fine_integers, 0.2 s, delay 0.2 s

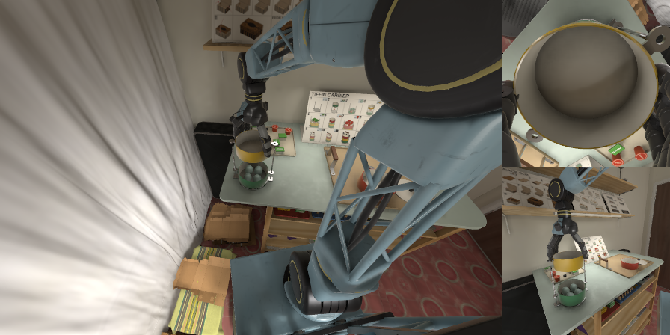R 558 84 249, -1 0 -100, 88 48 -1, 148, tips 0 -87 176, 30 79 180, 0 84 178, -30 78 179. Base. Camera 18 189 696, 66 -12 -74, -18 -98 0
55800,8351,24906,-15974,-26997,59,14815,0,-8725,17642,3034,7862,17965,0,8420,17820,-3034,7850,17948,0,0,0

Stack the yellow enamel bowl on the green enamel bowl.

55790,8239,23903,-15986,-26997,16,13312,0,-7005,18147,3034,7027,18150,0,6795,18206,-3034,6974,18138,-12,2,4
